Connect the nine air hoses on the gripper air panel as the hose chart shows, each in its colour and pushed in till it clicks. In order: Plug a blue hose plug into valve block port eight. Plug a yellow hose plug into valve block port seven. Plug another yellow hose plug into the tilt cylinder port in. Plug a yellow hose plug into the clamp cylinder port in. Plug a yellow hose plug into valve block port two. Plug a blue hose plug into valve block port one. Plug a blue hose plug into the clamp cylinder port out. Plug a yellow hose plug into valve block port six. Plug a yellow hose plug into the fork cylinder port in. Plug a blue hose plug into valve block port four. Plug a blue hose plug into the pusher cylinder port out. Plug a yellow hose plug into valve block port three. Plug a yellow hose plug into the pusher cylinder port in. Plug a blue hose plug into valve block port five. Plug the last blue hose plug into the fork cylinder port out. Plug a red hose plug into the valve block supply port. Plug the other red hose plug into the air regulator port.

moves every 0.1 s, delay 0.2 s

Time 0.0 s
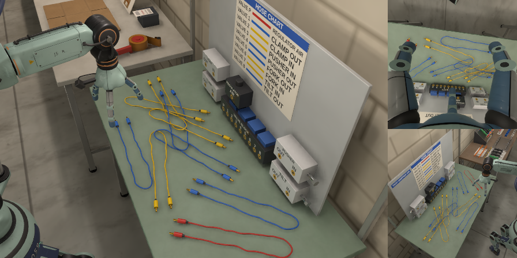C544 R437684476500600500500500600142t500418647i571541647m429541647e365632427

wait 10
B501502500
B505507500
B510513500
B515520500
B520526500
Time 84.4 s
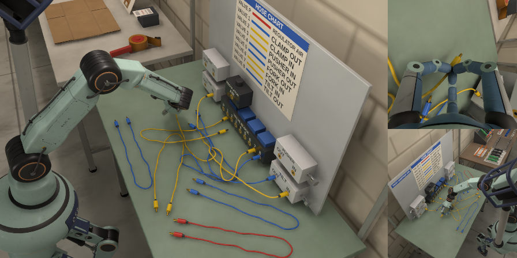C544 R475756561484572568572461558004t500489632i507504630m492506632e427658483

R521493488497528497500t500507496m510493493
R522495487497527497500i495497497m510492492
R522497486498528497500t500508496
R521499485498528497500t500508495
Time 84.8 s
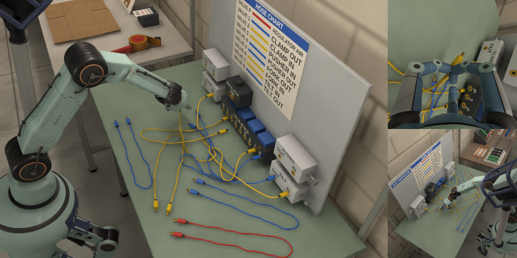C544 R485752557516575564587459526002t500490632i506503629m492506633e419649479

R522500484499528496500
R523501483499527496500
R520504483499525496500
R520505485500523496500
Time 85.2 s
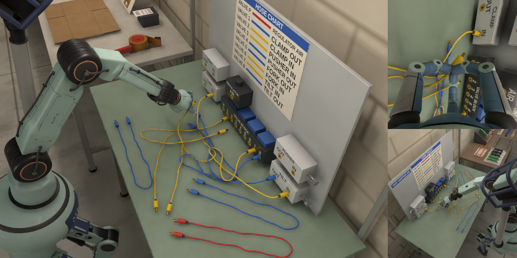C544 R494751551540575552590456494002t500490633i506503629m492507633e416647479

R522507485500523495500
R528512484500525494500
R531517486500524493500
R533520491500519494500
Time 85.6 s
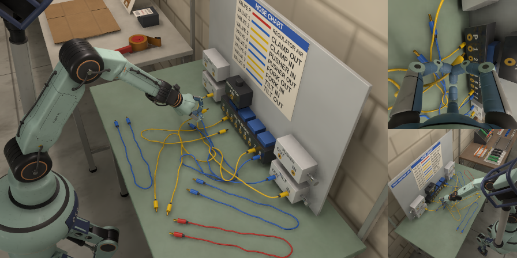C544 R504752543560572534579452462002t500490633i506503629m492507633e417649482

R530520498500511496500
R523516502500505498500
R516512503501502498500
R509507504t500507495m510492492
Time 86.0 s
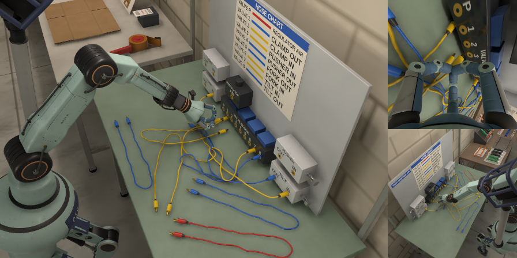C544 R518759537573567513560447440002t500490633i506503629m492507633e425658489

R505504503t500506497i497498499m508493494
hold
Rt500506496
Ri496498498
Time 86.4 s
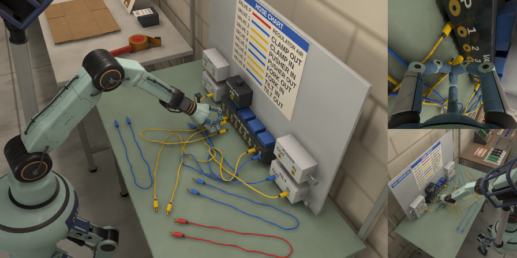C544 R524764539574566512557446438002t500490633i506503630m492506634e428663491

hold
R500500501
R500498503t500506496i497498498
R500497504i497499498
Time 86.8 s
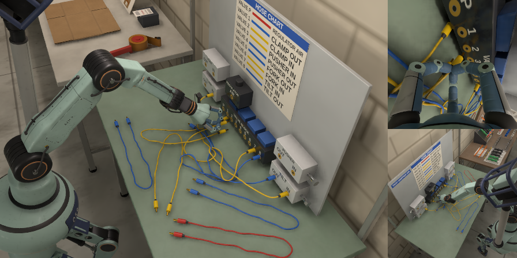C544 R524764539575566512557446438001t500491633i506503630m492506634e429663491

R501497505m507494494
R501497505
R501497505499500500500t500505497i498499499
R502498502
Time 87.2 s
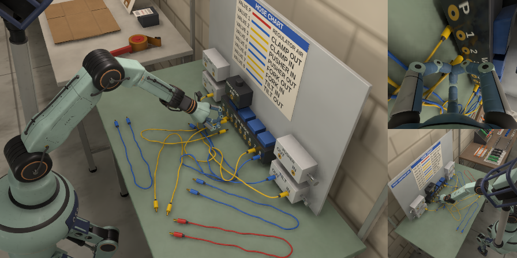C544 R524763540575566512557446438001t500491633i506503630m492507634e428663492

R503501499
R504503498
R504503498
R504503498
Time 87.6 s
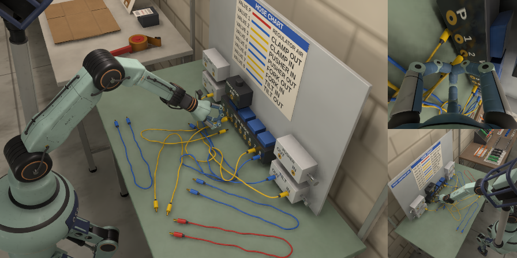C544 R525763541575566511557446439001t500491633i506503630m492507634e428664492

R504503499
R503502500
R503500500
R503499501
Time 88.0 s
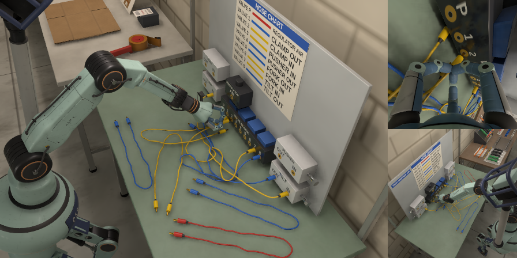C544 R527764540575566511557446439001t500491633i506503630m492506634e430665492

R503499502
Rt500506496i497498498m508493494
Ri496498498m509493493
Rt500507495i496498497
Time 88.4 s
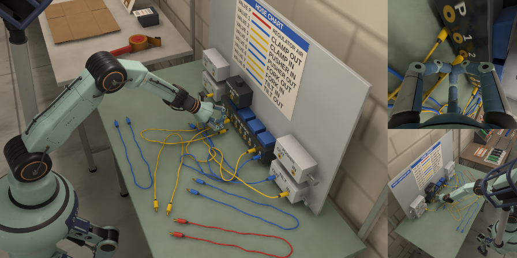C544 R528764541574566511557446439001t500491633i506503630m492506634e430666493

hold
Rm509493492
R504499502501500499500t500509494i493496495m512491490
R506498503
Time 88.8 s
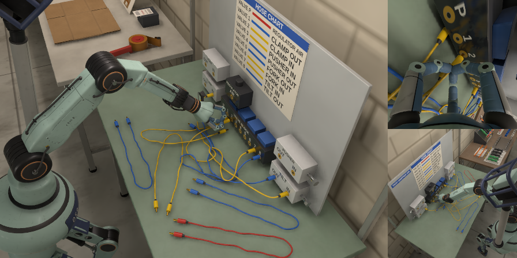C544 R528764541574566511557446439001t500491633i506503630m492506634e430666493

R508498504500500499500
R508499503
R509499503
R510500503
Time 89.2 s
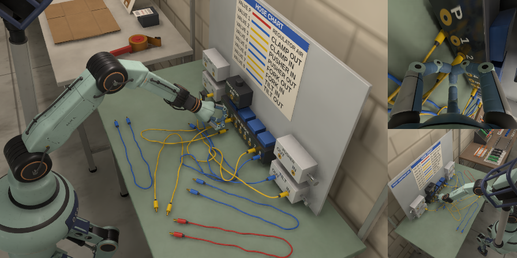C544 R529763542575565511557446438001t500491633i505503630m492506634e430667493

R511500504
R510501504
hold
R508500503
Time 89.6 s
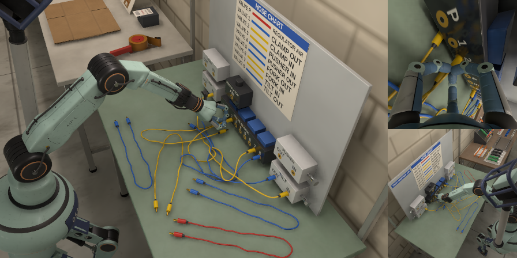C544 R531763542575565511557445438001t500490633i505502629m491505634e431668493

hold
hold
R504500502
R501500500t500505496i499500499m508495494
R500500500t500498498i506504502m499500497
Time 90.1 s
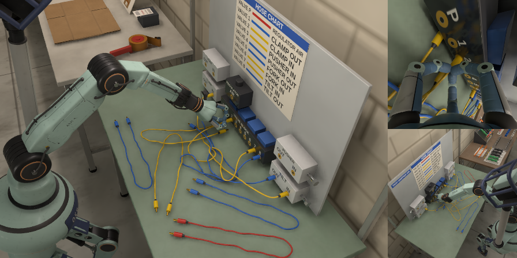C544 R531763542575565511557445438001t500490633i504502629m491505634e431668493

R499500500t500494499i510506503m494503498
R497498499t500493500m493503499
R495495498m494503500
R493489497t500498500m497502501
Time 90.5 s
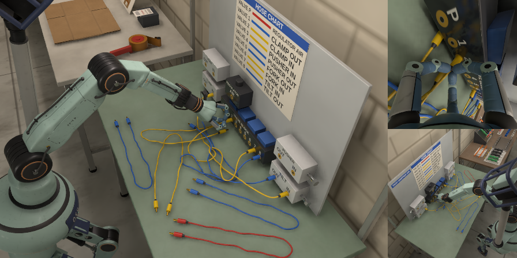C544 R531763542575565511557445438006t500488632i509505631m490506632e431667493

R490484496t500497500i504502501m497502501
R485477495501499500500
R480473494501497500500m498501500
R472471493501493500500i501501500
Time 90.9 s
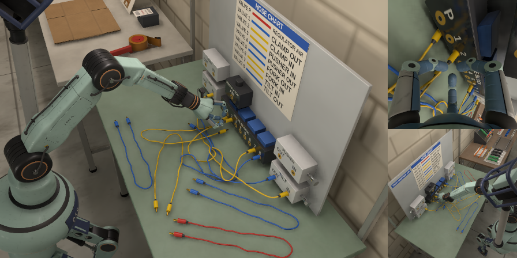C544 R527758540575565512557445438020t500482633i516509633m484509633e428663491

R465472493501489502500
R460476494501484504500
R459483495500481505500
R458489496499479507500
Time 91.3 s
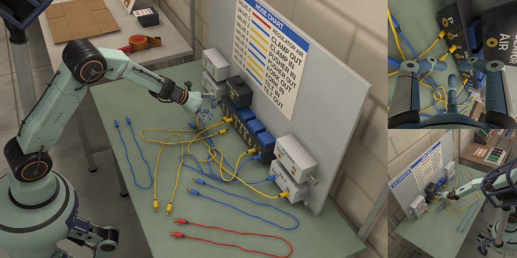C544 R514745538572565523565447445024t500480633i517510633m483510632e418650483

R460493498498478508500
R466498499497480508500
R473502499496485508500
R475503499495486508500
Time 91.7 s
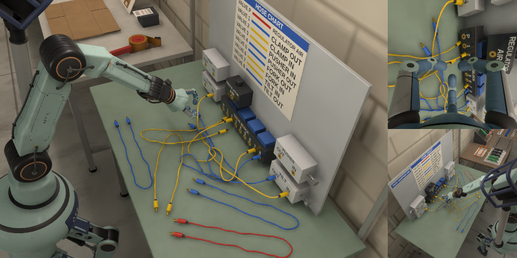C544 R496740537557572541582453469024t500480633i517510633m483510632e407640473

R472504500492484508500
R469506501489481509500
R468509502486480510500
R469511503484481509500
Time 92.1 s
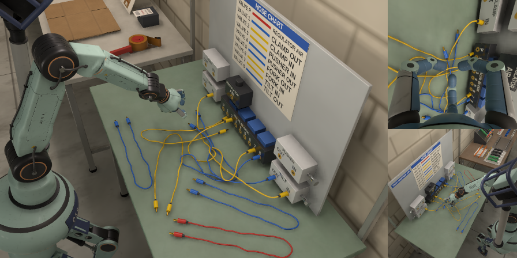C544 R483742537538581545592460494024t500480633i517510633m483510632e404637470

R470513503483482508500
R471515504482482508500
R473519504481484507500
R474523504480485505500
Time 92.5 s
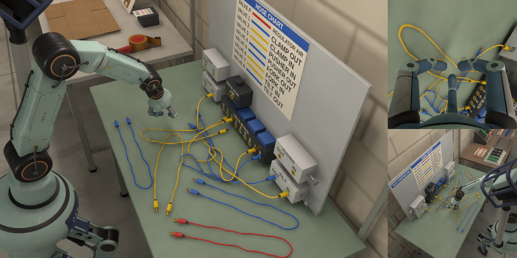C544 R469747538516594531593475528024t500480633i517510633m483510632e404638472

R478526504483487505500
R483527503487491505500
R489524502491495504500
R494520501495498503500
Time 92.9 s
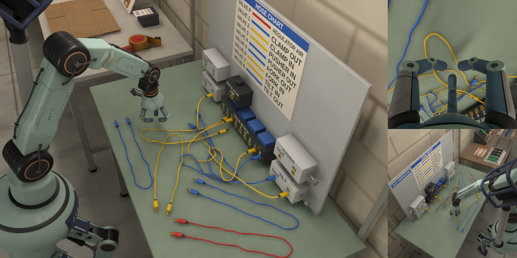C544 R458758539505600507586492551024t500480633i517510633m483510632e408642482

R497514500498499502500
R499509500
R500505500500500501500
hold
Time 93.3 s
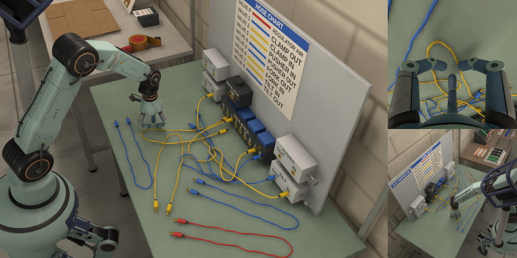C544 R455766539501600500584499555024t500480633i517510633m483510632e411647488

hold
hold
R500501502
R500503503
R499504504
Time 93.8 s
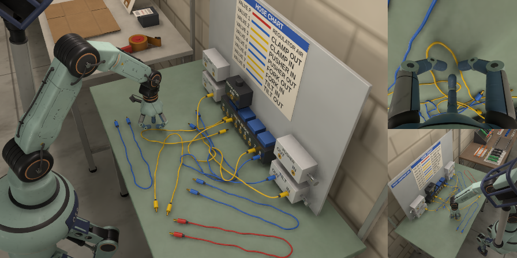C544 R456766539500600500584500554024t500480633i517510633m483510632e412648488

R499504504
R500504503
R500505501
R500506500
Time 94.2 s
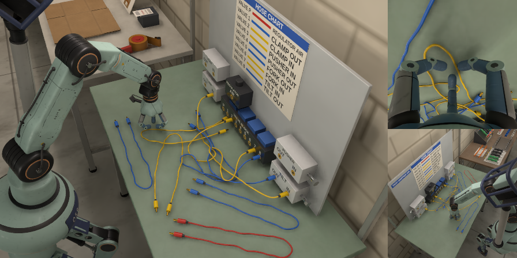C544 R455768540500600500584500554024t500480633i517510633m483510632e413649490

R500506500
R500506500
R500505500
R500505500
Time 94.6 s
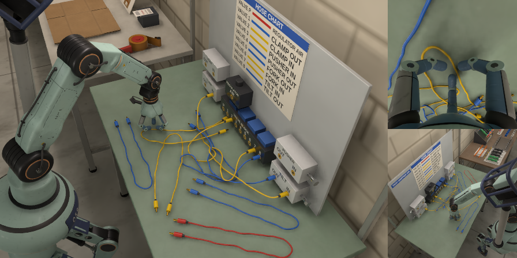C544 R455770541500600500584500554024t500480633i517510633m483510632e414650491

R500506500
R500506500
R500506500
R500506500
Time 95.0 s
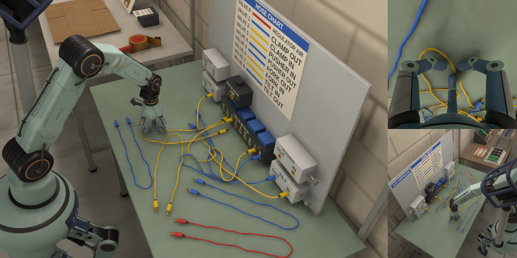C544 R455773541500600500584500554024t500480633i517510633m483510632e415651492

R500505500t500505500i495497500m504498500
R500500500i496498500
hold
R500500500t500504500i496498500m504498500
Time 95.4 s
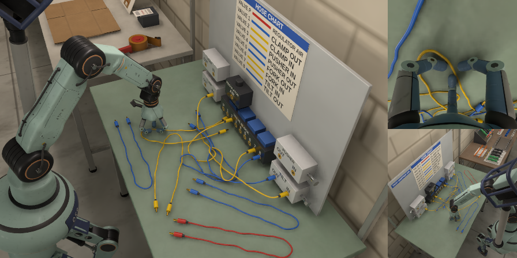C544 R455774541500600500584500554023t500480632i517510632m483510632e415652492

Rt500504500i496498500m504498500
Rt500504500i496498500m504498500
Rt500504500i496497500m504498500
Rt500504500i496497500m504497500
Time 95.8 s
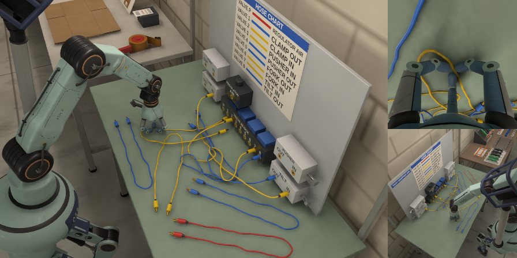C544 R455774541500600500584500554013t500486633i512507632m487508632e415652492

Rt500505500i496497500m504497500
R500501500t500505500i495497500m505497500
Rt500506499i494497499m503498499
Rt500503498i495498497m505498497
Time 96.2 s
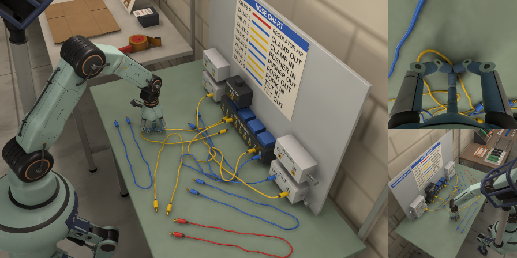C544 R455774541500600500584500554005t500491633i509505634m490505634e415652492

Rt500505496i494496495m506497495
R500503500
Ri494496496m506497496
hold
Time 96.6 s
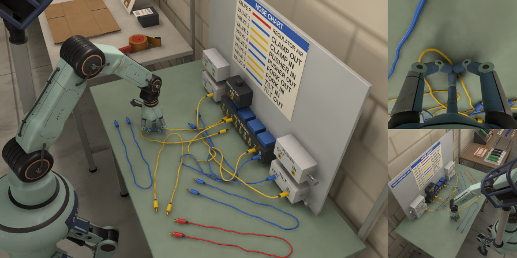C544 R455774541500600500584500554003t500492634i508505634m491505634e415652492

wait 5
R499500500
R498498500501500500500
R498495499
R497493499501500500500
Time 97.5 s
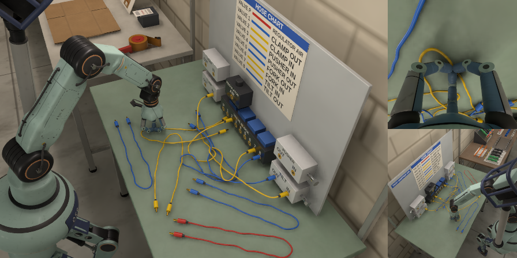C544 R455774541500600500584500554003t500492634i508505634m491505634e415652492

R495492499501500500500
R493491499502500500500
R491489498503500500500
R489487497504500501500
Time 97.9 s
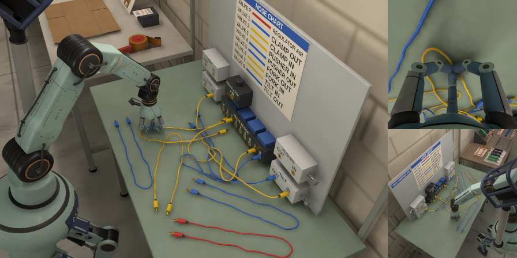C544 R454771540500600502584499554003t500492634i508505634m492505634e413649490

R486486497504500501500
R484486497505500501500
R481487497505500501500
R480487498505500501500
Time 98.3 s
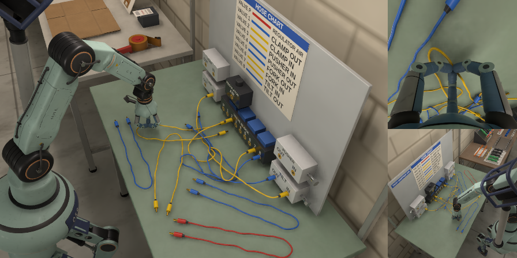C544 R450767540500600506584497554002t500492634i508505634m492505634e409644485

R479487499506500501500
R478488499506500501500
R477487501506500501500
R477488503506500501500
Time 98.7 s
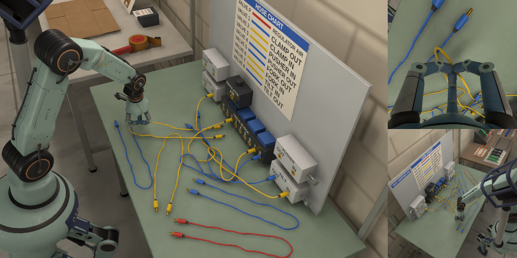C544 R441760539499599515584493554002t500492634i508505634m492505634e402639479

R478488506506500501500
R480489508506500501500
R480491511506500501500
R482493514506500501500
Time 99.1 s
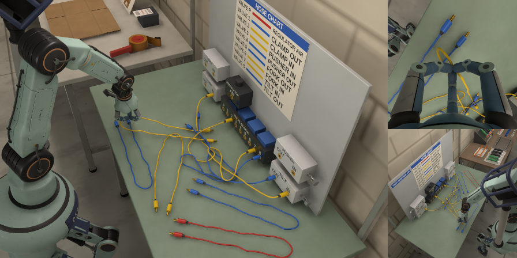C544 R431755540498597524584488553002t500492634i508505634m492505634e395635473

R484495517505500501500
R486496519505500501500
R488498521505500501500
R490500521505500501500
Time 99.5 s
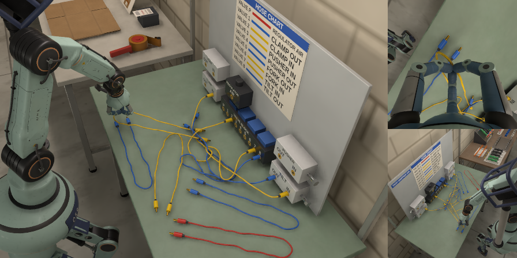C544 R423751546497595532584485551002t500492634i508505634m492505634e392633471

R492501520504500500500
R493501518503500500500
R496501510
R498500503
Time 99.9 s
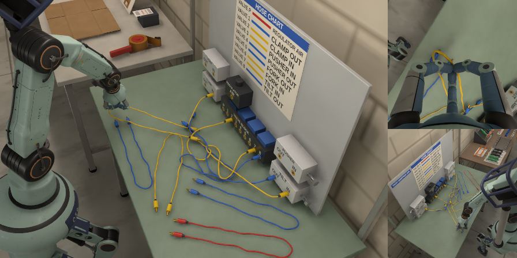C544 R418751555497592538585482550002t500492634i508505634m491504634e392634474

hold
hold
hold
hold
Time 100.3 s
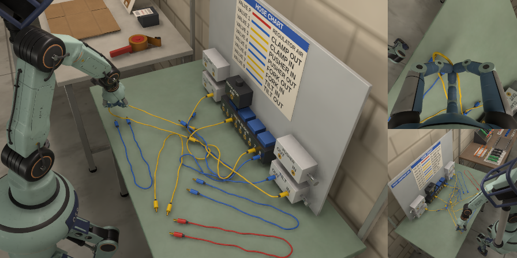C544 R417751558496592539585482550002t500492634i508505634m491504634e393634476

R500500500
hold
hold
hold
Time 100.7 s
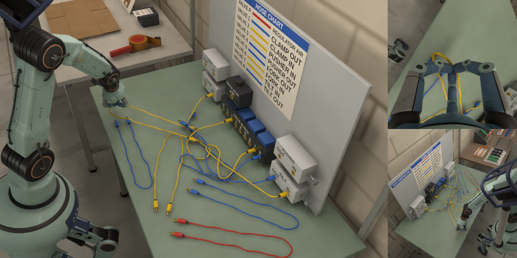C544 R417751558496592539585482550002t500492634i508505634m491504634e393634476

hold
hold
hold
R502493500501499500500
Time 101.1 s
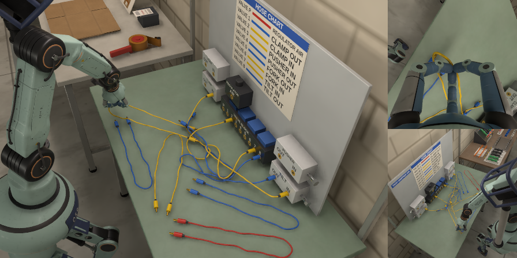C544 R417751558496592539585482550002t500492634i508505634m491504634e393634476

R504486500
R506481499501500500500
R508479499
R509476499
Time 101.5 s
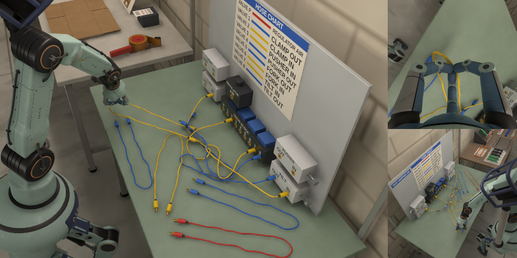C544 R419747558496591540584481551002t500492634i508505634m491504634e392634474

R509474500
R510473500
R511472500
R512471500
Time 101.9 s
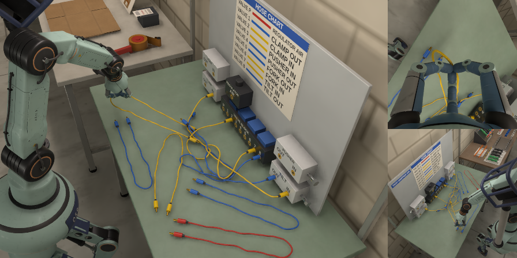C544 R422738558496591541584481550002t500492634i508505634m491504634e390632469

R513471500t500504497
R513471500
R513472501
R513473501
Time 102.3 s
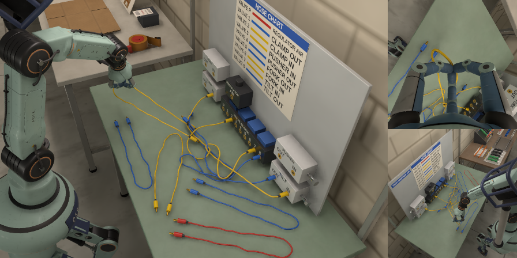C544 R428724557496591541584481550002t500493634i508505634m491504634e388631466

R513475501
R512477501
R511479501
R509481501
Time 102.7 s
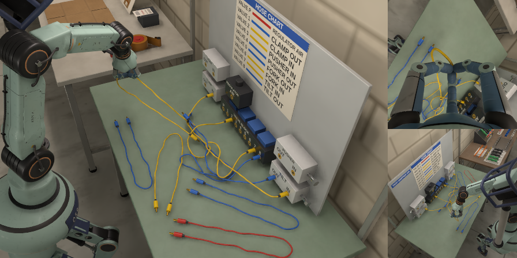C544 R434713558496591541584481550002t500493634i508505634m492504633e387631464

R507485501
R504491501
hold
hold
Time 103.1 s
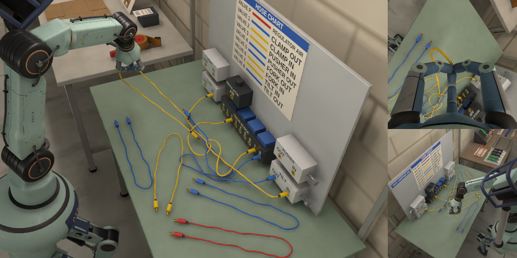C544 R437705558496591541584481550002t500493634i508505634m492504633e388631465

hold
hold
R499499501
R498499503
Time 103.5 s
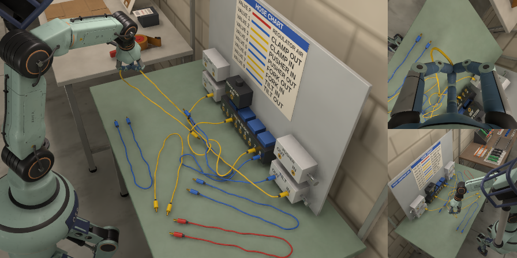C544 R437705558496591541584481550002t500493634i508505634m492504633e388631465

R498498505
R498498505
R497498505
R497498505
